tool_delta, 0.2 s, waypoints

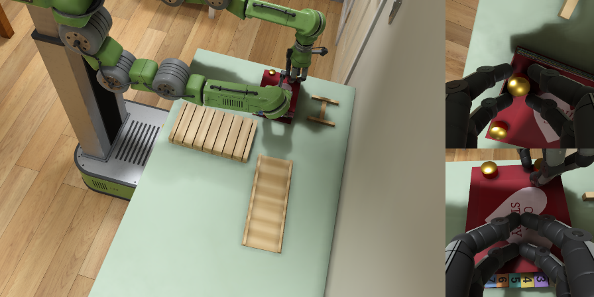R 256 1147 918, 22 70 68, 96 -1 -29, 0, tips 19 -5 146, 18 8 146, -18 5 145, -18 -8 145. L 322 1156 1015, 0 100 1, 7 1 -100, 14, tips 19 15 147, 18 -15 147, -18 -15 146, -18 15 147. Base. Camera 1219, 5 85 52, 100 -6 0

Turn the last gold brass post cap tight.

R490497511502500501500t500503499i500497498m500498500r500502500 L501500501500500501493t500496500i500504500m500504500r500496500 B500500500
